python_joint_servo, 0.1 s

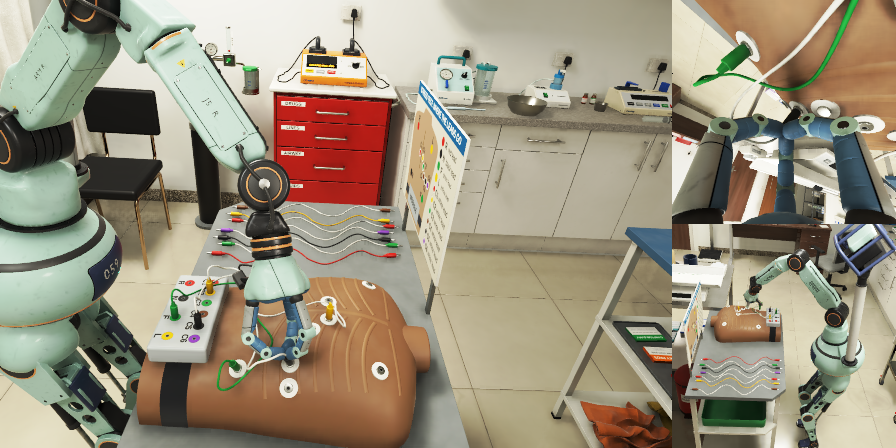R joints 27 35 97 -44 26 -7, 505 -363 130, 18 -48 -86, 95 31 3, 0, tips 0 -8 132, 7 3 129, -6 6 134. Torso joints 303. Base. Camera 538 -828 631, 5 86 -50, 100 -2 6
arm.servo_j([0.474, 0.613, 1.687, -0.765, 0.461, -0.123])
arm.gripper.move(0.000)
arm.move_thumb(0.000, -0.008, 0.132)
arm.move_index(0.007, 0.003, 0.129)
arm.move_middle(-0.006, 0.006, 0.134)
torso.move(0.303)
base.move(0.000, 0.000, 0.000)

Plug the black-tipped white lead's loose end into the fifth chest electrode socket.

arm.servo_j([0.473, 0.613, 1.682, -0.754, 0.465, -0.134])
arm.move_thumb(0.000, -0.009, 0.130)
arm.move_index(0.008, 0.005, 0.129)
arm.move_middle(-0.005, 0.002, 0.129)
